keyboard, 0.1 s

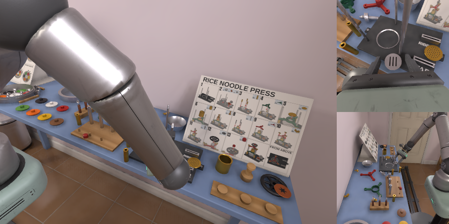R 22 461 410, -7 71 71, 99 0 10, 70. Base. Camera 490, 5 51 86, 100 -9 0

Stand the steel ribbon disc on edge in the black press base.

> x40
